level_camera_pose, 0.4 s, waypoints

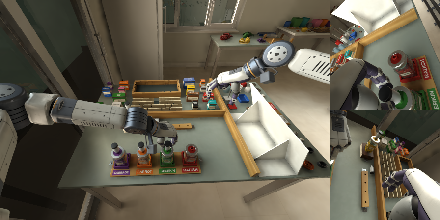R 227 356 411, 0 100 0, -89 0 46, 74, tips 15 2 124, 24 92 125, 6 92 125, -10 40 66, -22 39 59. L 11 522 296, 0 100 1, -93 0 -38, 16, tips 14 -30 124, 24 -61 125, 10 -61 125, -10 -43 56, -22 -42 51. Base. Camera 697, 0 72 70, 100 0 0
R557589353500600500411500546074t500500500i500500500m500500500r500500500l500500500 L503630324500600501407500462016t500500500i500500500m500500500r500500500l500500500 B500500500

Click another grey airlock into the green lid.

R557589352500600500411500546074i500501500m500501500 L503630324500600500407500462001t504474491i497513496m496513494l500500499
